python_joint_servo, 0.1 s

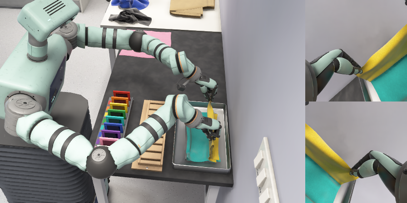R joints 91 50 -59 83 70 -80 78, 723 -152 114, 19 0 -98, 98 1 19, 0, tips 13 33 105, 14 44 106, 5 38 53. L joints 92 32 -53 74 63 -91 85, 722 44 115, 20 -1 -98, -98 -1 -20, 0, tips 12 -33 106, 14 -45 106, 5 -38 53. Torso joints 136. Base. Camera 584 -872 973, -7 71 -70, 100 9 0
right.servo_j([1.581, 0.877, -1.029, 1.443, 1.214, -1.402, 1.367])
right.gripper.move(0.000)
right.move_thumb(0.013, 0.033, 0.105)
right.move_index(0.014, 0.044, 0.106)
right.move_middle(0.005, 0.038, 0.053)
left.servo_j([1.610, 0.555, -0.924, 1.284, 1.095, -1.586, 1.479])
left.gripper.move(0.000)
left.move_thumb(0.012, -0.033, 0.106)
left.move_index(0.014, -0.045, 0.106)
left.move_middle(0.005, -0.038, 0.053)
torso.move(0.136)
base.move(0.000, 0.000, 0.000)

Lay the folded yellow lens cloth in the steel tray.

right.servo_j([1.562, 0.892, -1.033, 1.488, 1.231, -1.428, 1.396])
right.move_thumb(0.014, 0.045, 0.101)
right.move_index(0.016, 0.031, 0.101)
left.servo_j([1.586, 0.564, -0.927, 1.330, 1.117, -1.626, 1.511])
left.move_thumb(0.013, -0.050, 0.101)
left.move_index(0.016, -0.029, 0.100)
